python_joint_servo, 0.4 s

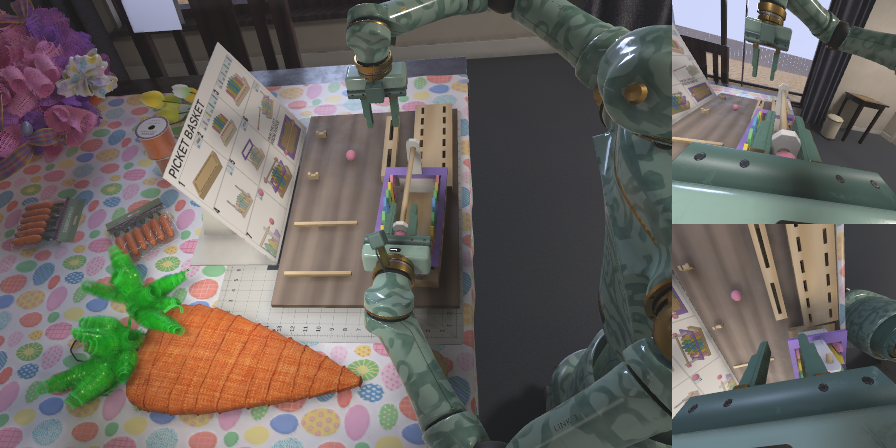R joints 121 57 -97 94 -120 118 -91, 547 -332 184, -1 1 -100, -100 2 1, 40. L joints 69 25 -68 96 -54 37 -86, 496 -105 164, -7 -100 0, -100 7 0, 25. Torso joints 195. Base. Camera 390 654 1011, 20 -64 -74, -98 -11 -16
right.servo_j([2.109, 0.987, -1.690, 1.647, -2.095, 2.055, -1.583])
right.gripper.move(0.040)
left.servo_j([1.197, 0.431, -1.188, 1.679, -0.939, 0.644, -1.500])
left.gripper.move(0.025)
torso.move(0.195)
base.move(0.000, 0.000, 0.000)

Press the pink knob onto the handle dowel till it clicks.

right.servo_j([1.956, 0.896, -1.708, 1.345, -2.086, 1.878, -1.720])
left.servo_j([1.195, 0.429, -1.186, 1.678, -0.938, 0.645, -1.503])
left.gripper.move(0.000)
base.move(0.000, 0.000, -0.001)
